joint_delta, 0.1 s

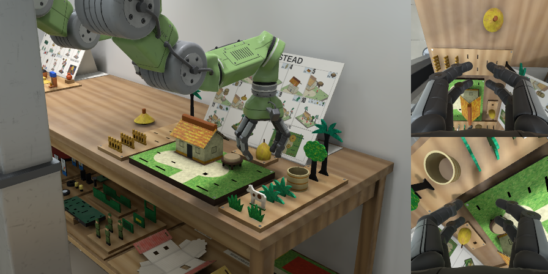R joints -6 -18 52 59 38 -114 -107, 461 -156 72, 0 0 -100, -87 49 0, 57, tips 19 -37 146, 18 37 147, -18 37 147, -18 -37 147. L joints 15 -13 58 67 123 144 -72, 472 300 187, 0 0 -100, 100 1 0, 24, tips 19 20 147, 18 -20 147, -18 -20 147, -18 20 146. Torso joints 844. Base. Camera -409 -874 535, 64 68 -35, 73 -69 0

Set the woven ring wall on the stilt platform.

R532508504485498503562500t500500500i500500500m500500500r500500500 L500500500500500500500501t500500500i500500500m500500500r500500500 B500500500
